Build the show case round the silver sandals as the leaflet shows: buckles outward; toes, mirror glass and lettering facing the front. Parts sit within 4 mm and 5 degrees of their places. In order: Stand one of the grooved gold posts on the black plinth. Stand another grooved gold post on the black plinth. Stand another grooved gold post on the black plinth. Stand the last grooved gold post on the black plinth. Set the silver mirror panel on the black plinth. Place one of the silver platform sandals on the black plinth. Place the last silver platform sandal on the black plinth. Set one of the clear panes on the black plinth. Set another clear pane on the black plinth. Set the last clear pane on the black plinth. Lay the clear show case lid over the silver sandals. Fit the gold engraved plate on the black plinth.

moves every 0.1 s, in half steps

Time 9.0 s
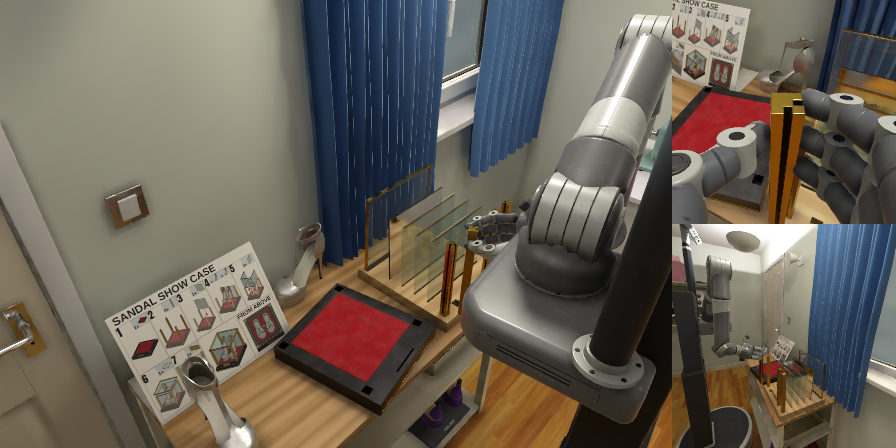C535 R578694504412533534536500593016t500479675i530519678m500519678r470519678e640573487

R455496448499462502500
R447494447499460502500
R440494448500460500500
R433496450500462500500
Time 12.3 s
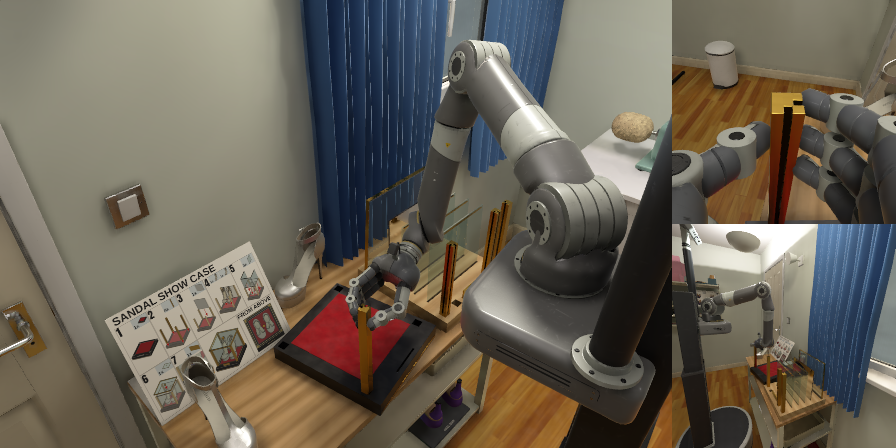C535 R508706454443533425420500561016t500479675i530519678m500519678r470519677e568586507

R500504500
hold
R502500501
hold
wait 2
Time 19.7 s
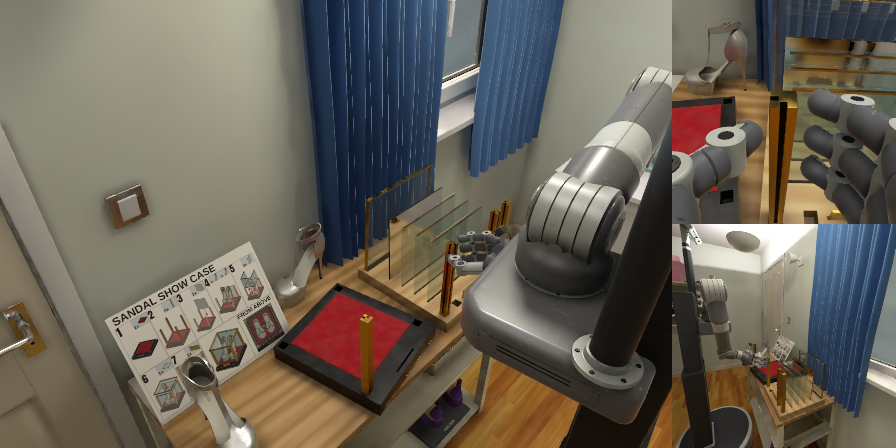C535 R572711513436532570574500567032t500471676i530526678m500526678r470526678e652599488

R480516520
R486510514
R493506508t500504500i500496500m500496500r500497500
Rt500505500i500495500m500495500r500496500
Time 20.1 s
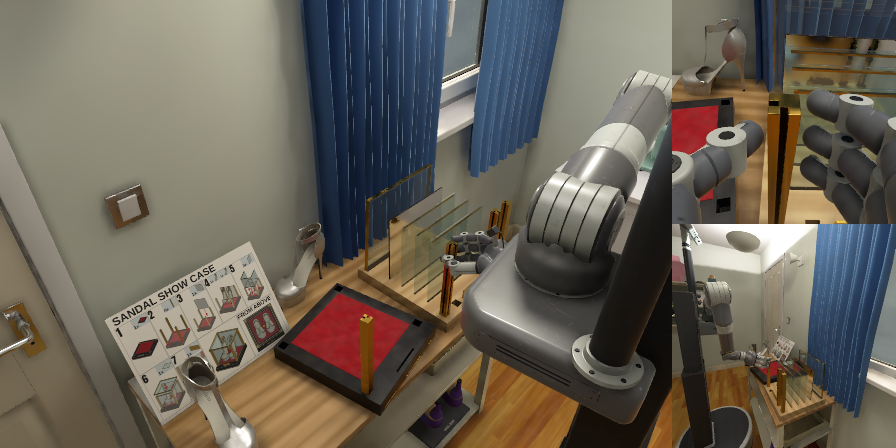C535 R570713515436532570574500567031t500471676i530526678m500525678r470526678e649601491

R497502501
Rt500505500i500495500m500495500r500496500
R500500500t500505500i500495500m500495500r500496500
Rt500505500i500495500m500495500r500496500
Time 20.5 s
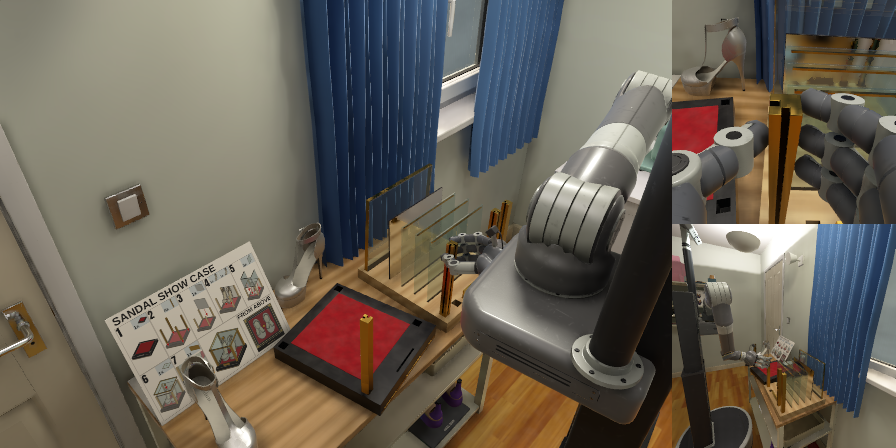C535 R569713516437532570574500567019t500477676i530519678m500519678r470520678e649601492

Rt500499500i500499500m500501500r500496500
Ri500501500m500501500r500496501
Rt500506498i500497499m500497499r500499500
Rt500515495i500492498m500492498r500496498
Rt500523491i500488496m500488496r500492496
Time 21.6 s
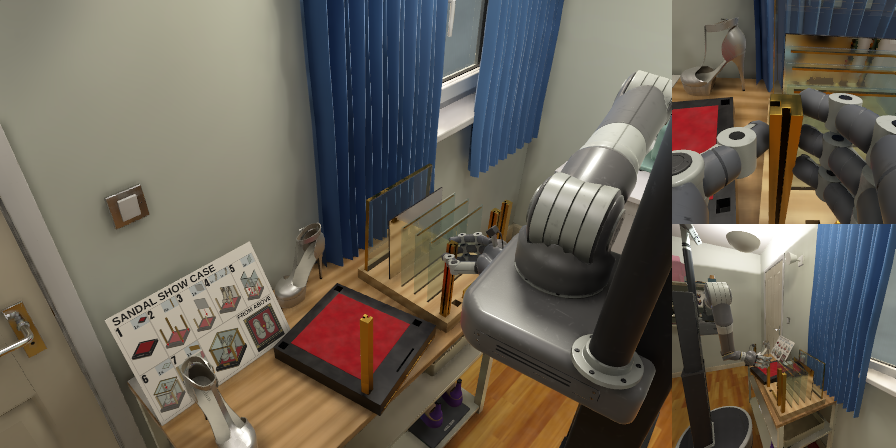C535 R569713516437533570574500567016t500479676i530518678m500518678r470519678e649601491

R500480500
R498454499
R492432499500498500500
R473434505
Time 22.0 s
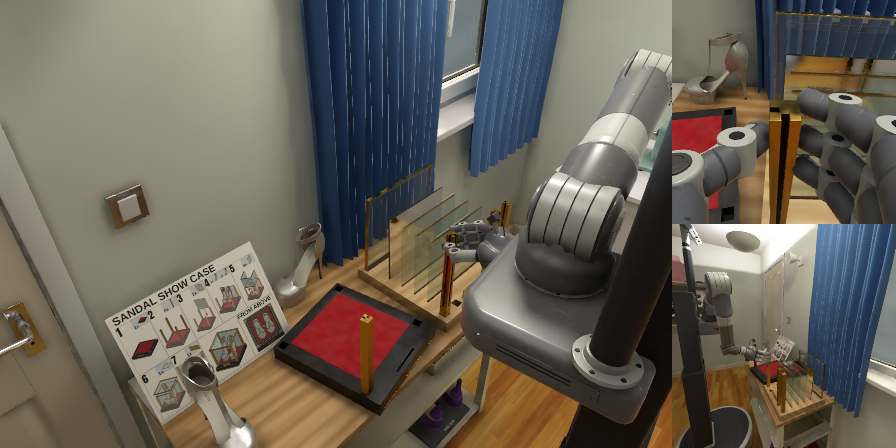C535 R568702516436533570574500568016t500479676i530518678m500518678r470519678e646591491

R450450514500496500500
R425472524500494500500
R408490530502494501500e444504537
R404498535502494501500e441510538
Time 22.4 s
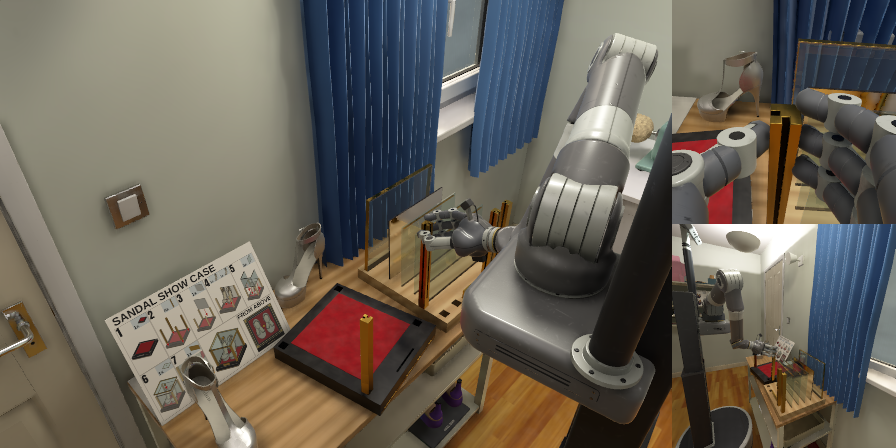C535 R553697521434533567571499570016t500479676i530517678m500518678r470518678e634585496

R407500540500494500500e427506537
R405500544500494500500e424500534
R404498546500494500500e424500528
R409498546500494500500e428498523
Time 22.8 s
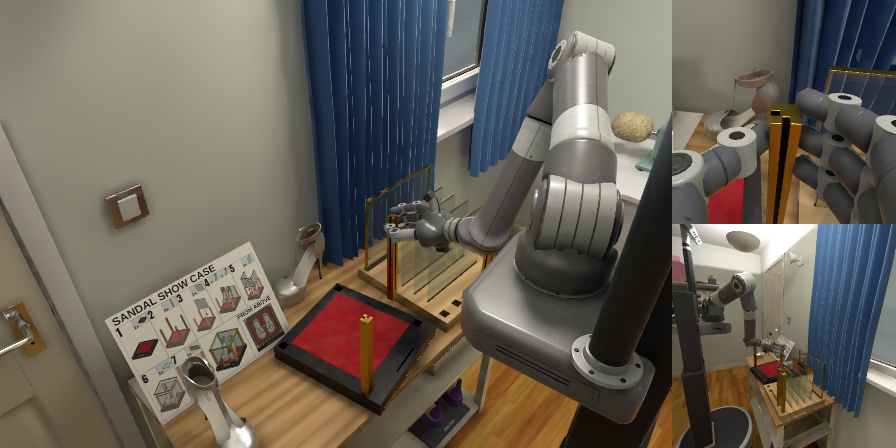C535 R529697532430532564567500574016t500479676i530517678m500518678r470518678e618585504

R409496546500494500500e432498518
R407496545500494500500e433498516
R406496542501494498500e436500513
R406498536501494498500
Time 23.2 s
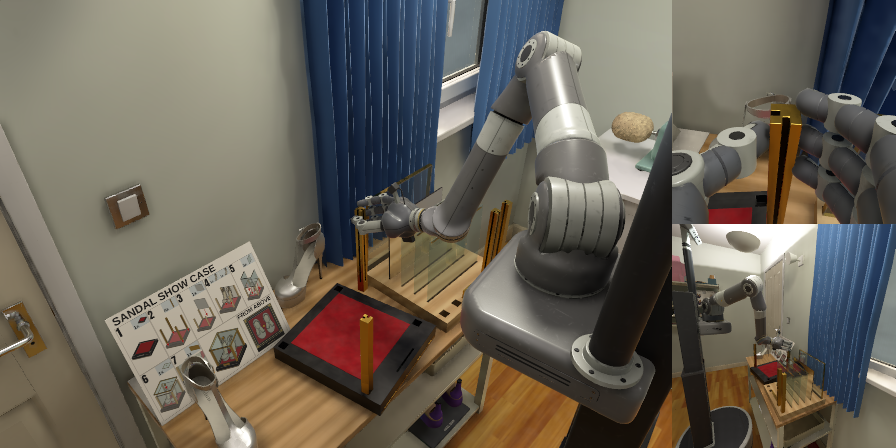C535 R508697541427532560563499577016t500479676i530517678m500518678r470518678e603586508

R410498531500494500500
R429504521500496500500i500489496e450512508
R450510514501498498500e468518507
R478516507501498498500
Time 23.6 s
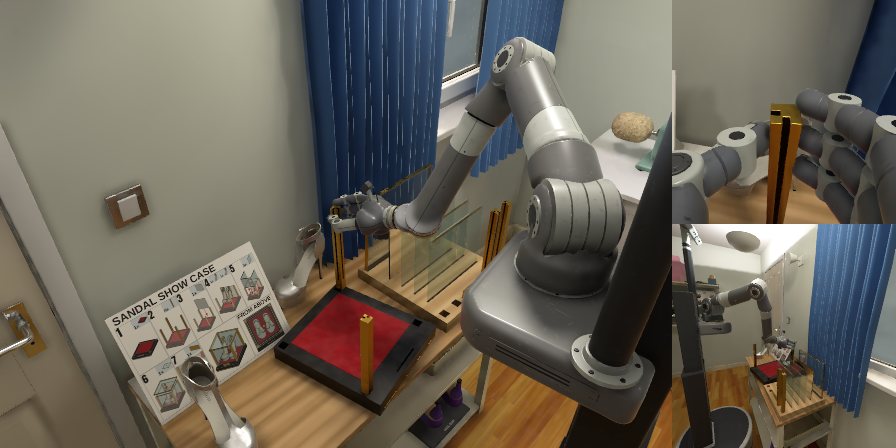C535 R493699545425533558561499579016t500479676i530517678m500518678r470518678e592589510

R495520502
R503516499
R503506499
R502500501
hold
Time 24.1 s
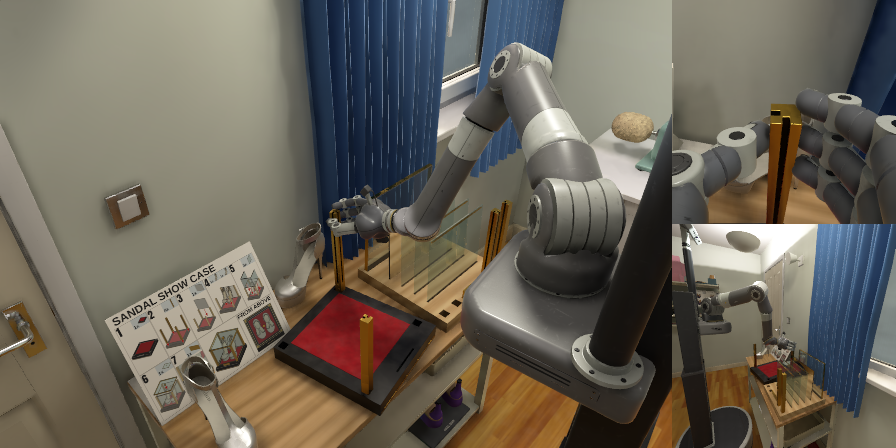C535 R493702546425533558561499580016t500479676i530517678m500518678r470518678e591591511

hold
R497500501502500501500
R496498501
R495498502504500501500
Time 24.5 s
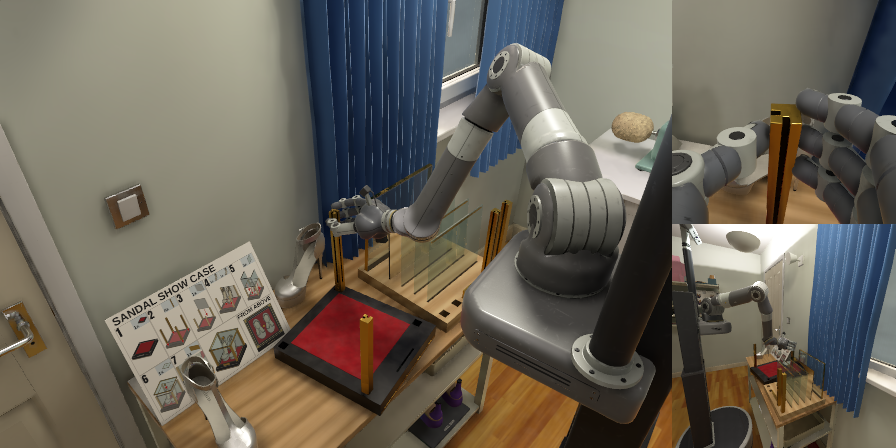C535 R493702546425532558561498580016t500479676i530518678m500518678r470518678e590592511

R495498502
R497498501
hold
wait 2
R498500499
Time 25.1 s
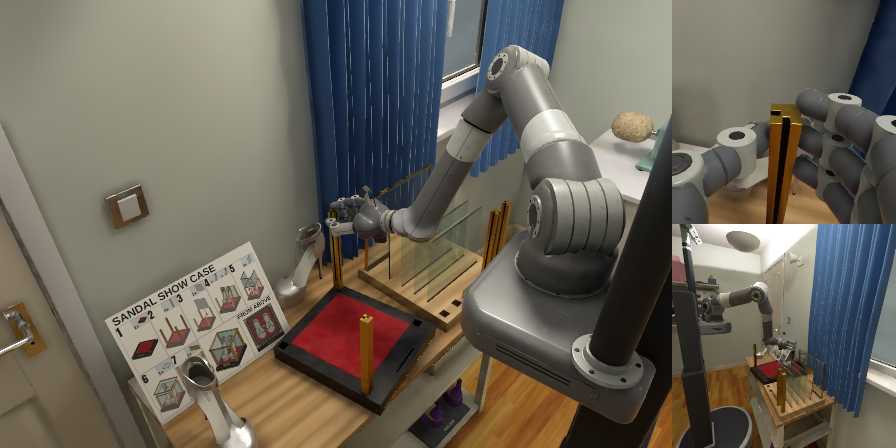C535 R492701546425531558561498580016t500479676i530518678m500518678r470518678e590593511

R499504497
R499508497
R500510500
R500510500
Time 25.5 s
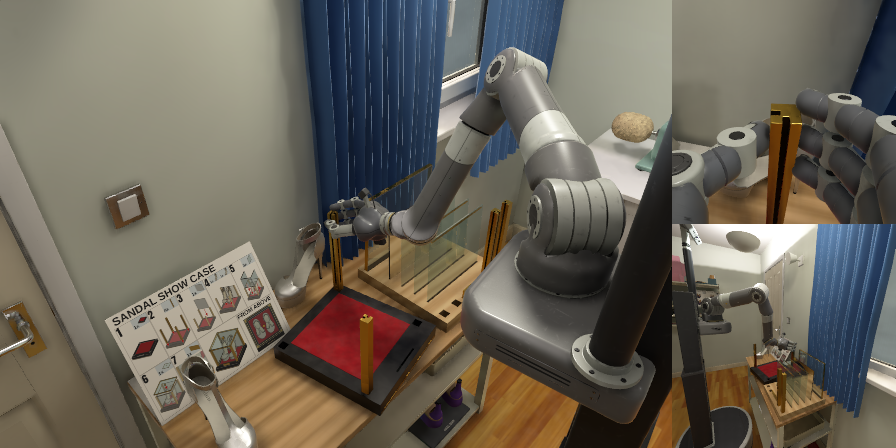C535 R492703546425531558561498580016t500479676i530518678m500518678r470518678e589594512

R500506500
R500502500
hold
hold
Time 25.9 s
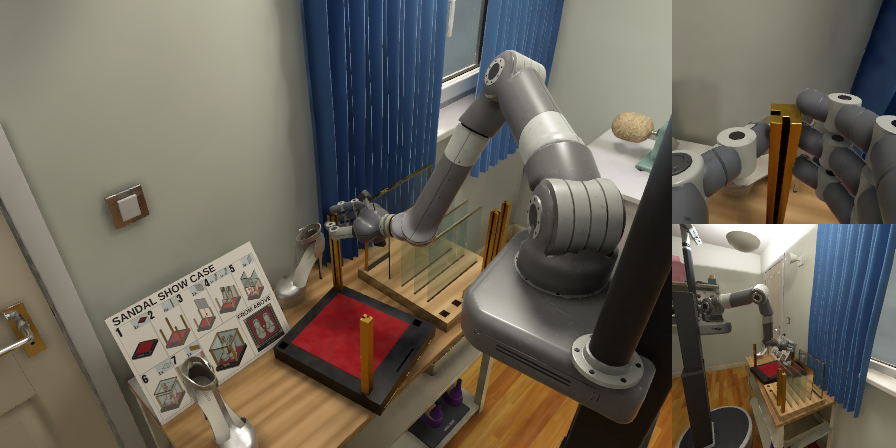C535 R492704546425531558561497580016t500479676i530518678m500518678r470518678e589595512

R500502500
R500508500
R501514498
R501520498e501528504
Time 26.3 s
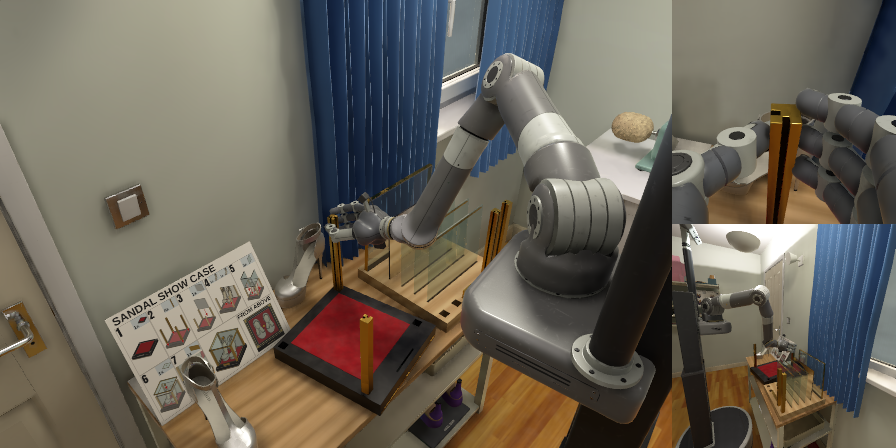C535 R491707546425531558561497580016t500479676i530518678m500518678r470518678e588597512

R502524501e507530505
R502524501e499526504
R500522500500500500500e497520503
R497514501
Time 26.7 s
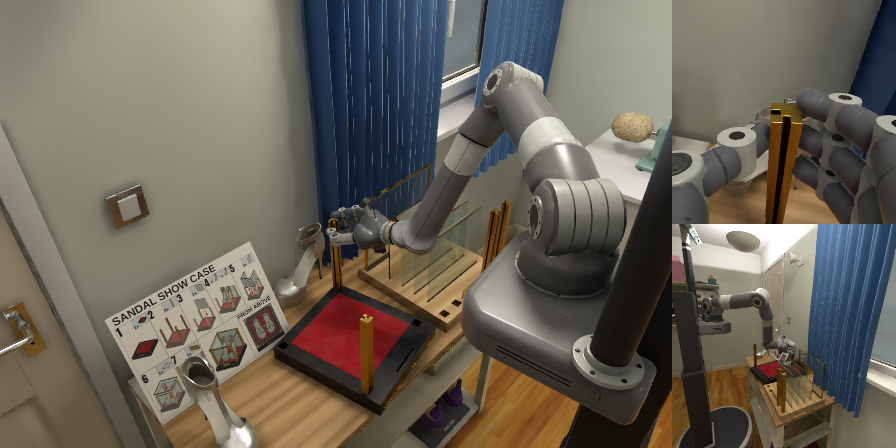C535 R492710546425530559561497579016t500479675i530518678m500518678r470518677e589601513

R500512500
Rt500520492m500486494r500490496
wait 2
Rt500510496i500494498m500493497r500495498
Rt500500499i500499500m500500501r500500501
Rt500498500i500501500m500501500r500501500
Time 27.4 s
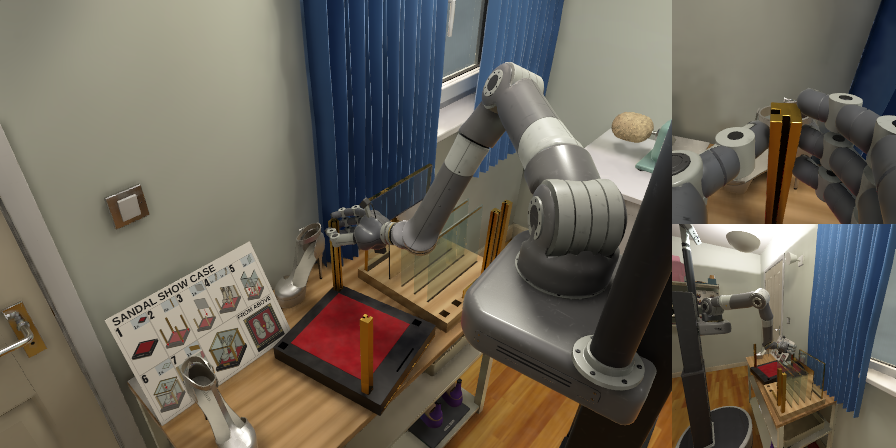C535 R492710546425530559561497579019t500477676i530519678m500519678r470519678e589602513

Rt500498500i500503500m500503500r500503500
Rt500497500i500503500m500504500r500504500
Rt500494500i500507500m500508500r500507500
Rt500494500i500507500m500506500
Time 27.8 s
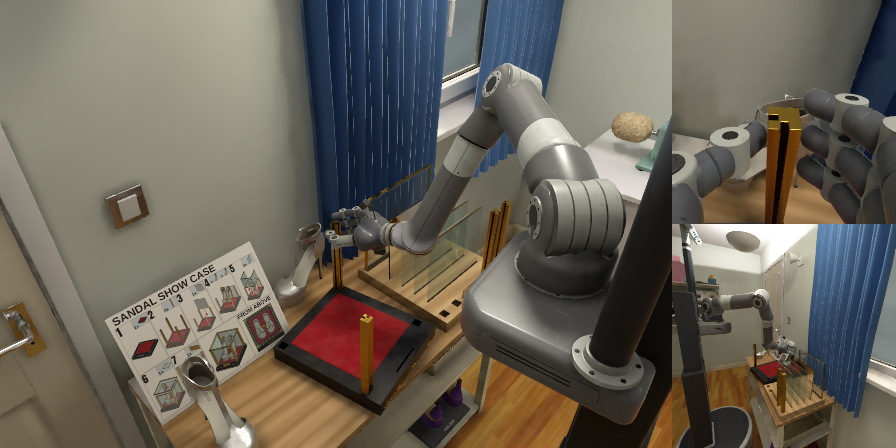C535 R492711546425530558561497579029t500473676i530524678m500525678r470524678e589603513

Rt500496500i500505500r500504500
hold
hold
hold
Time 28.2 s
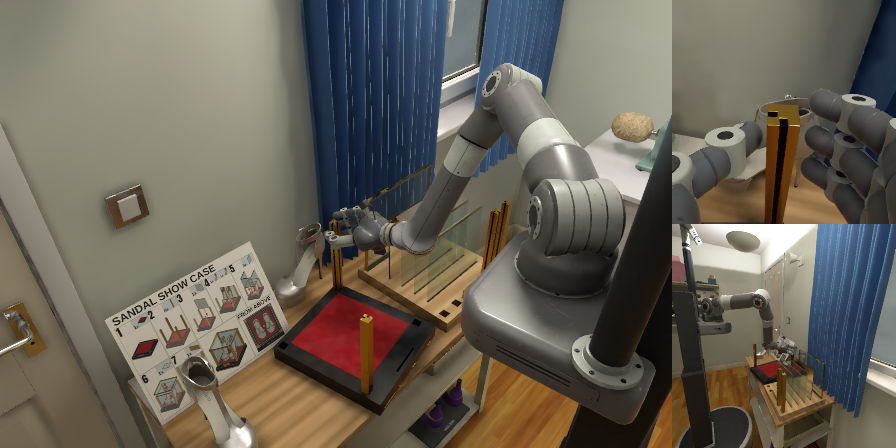C535 R492711546425530558561497579033t500470676i530528678m500527678r470526678e589602513

hold
Rr500501500
R501498498
R506496494
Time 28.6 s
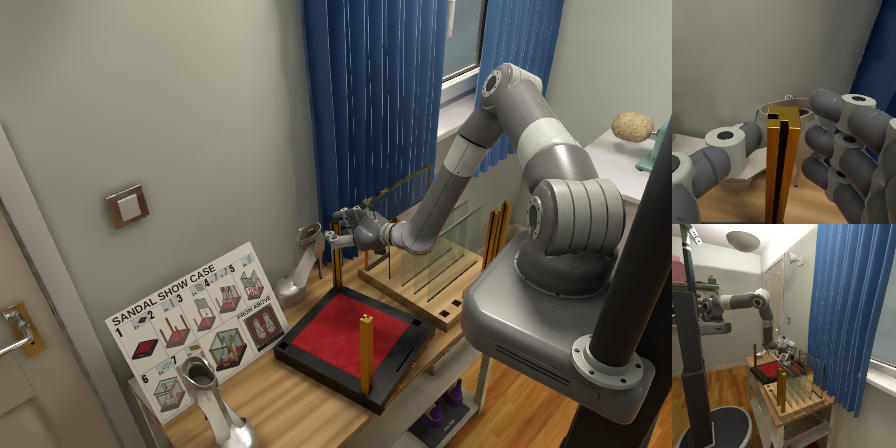C535 R492711546425530558561497579034t500470676i530528678m500527678r470527678e589602513

R519486488t500501500i500499500m500499500r500499500
R536472477
R553466470e541464492
R570468466502502501500e555468490
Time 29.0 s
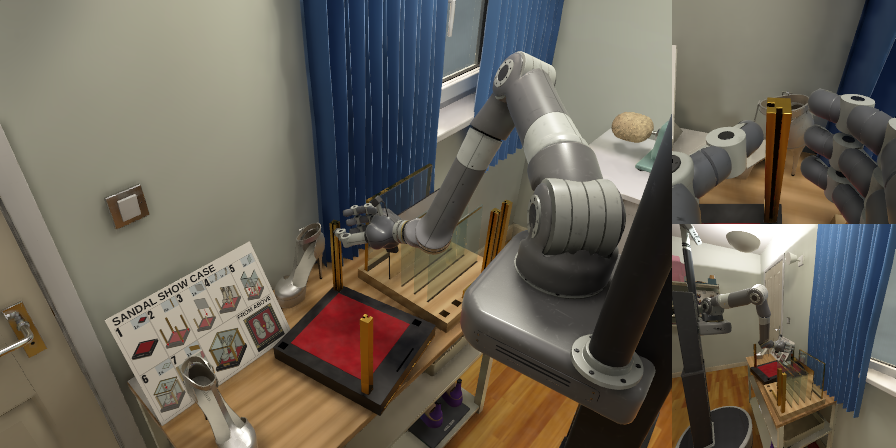C535 R502705540425531559561497579032t500471676i530527678m500526678r470526678e594596512

R585470471e567472486
R594474477504502501500e572476484
R600478481504502501500e576478479
R602476488503502503500e575474474
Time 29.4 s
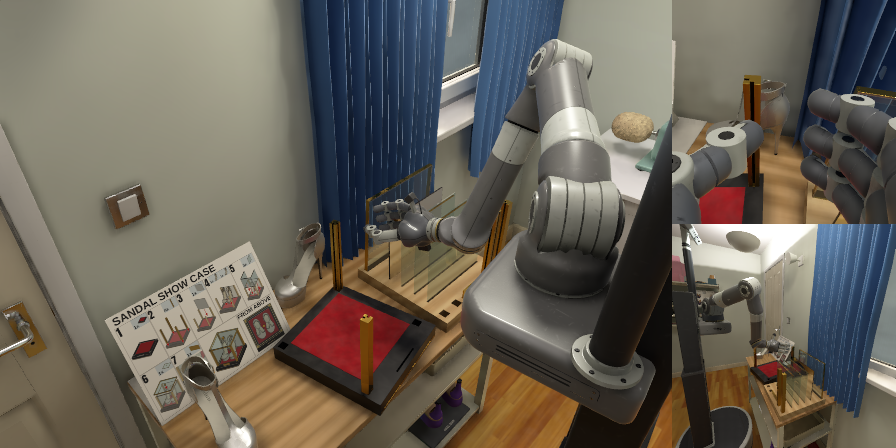C535 R523699535426529561563496578032t500471676i530527678m500526678r470526678e609590508

R601476492503502503500e575470470
R602474495e571466464
R603474497502502501500e568462459
R602474501502502501500
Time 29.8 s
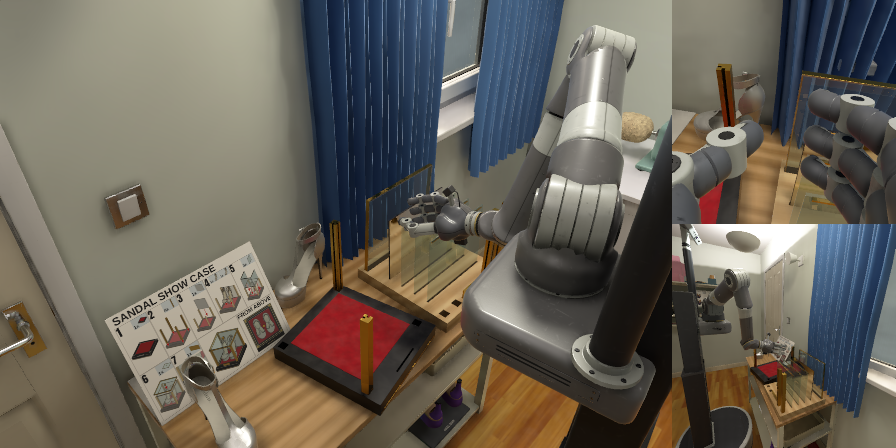C535 R546693534427528563564495576032t500471676i530527678m500526678r470526678e625581500

R602476505501502503500
R604478508499504502500
R603480510500504500500
R602482512500504500500
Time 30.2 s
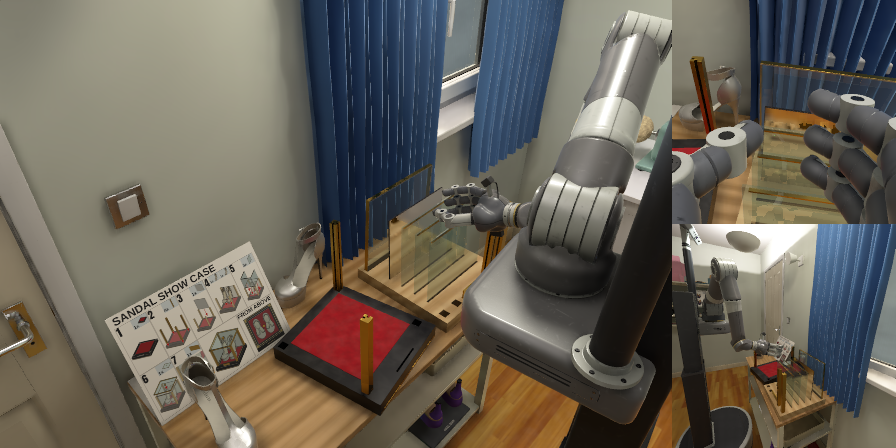C535 R569688536429528565566495575032t500471676i530527678m500526678r470526678e635573490

R603486514
R603490516500502500500e536486464
R602496518499504502500e534492470
R603504521497506501500e530502477
